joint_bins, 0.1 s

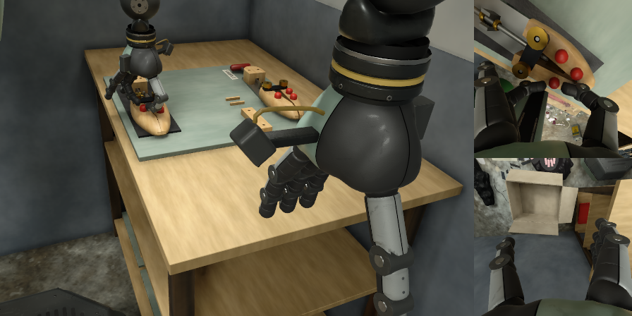R joints 6 120 -20 107 -68 25 15, 375 -569 219, 0 0 -100, 0 100 0, 126, tips 0 -75 145, 23 74 147, 0 74 147, -23 74 147. L joints 102 18 -118 127 -67 -4 -45, 361 93 55, -2 5 -100, 49 -87 -6, 21, tips 0 21 129, 23 -92 138, 0 -18 131, -23 -91 138. Torso joints 745. Base. Camera 181 -767 467, 38 76 -53, 91 -41 6

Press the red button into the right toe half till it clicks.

128 128 128 128 128 128 128 255 128 128 128 128 128 128 128 128 128 128 128 128 130 129 130 129 127 131 129 47 128 128 128 128 126 125 128 128 128 128 126 127 128 128 128 128
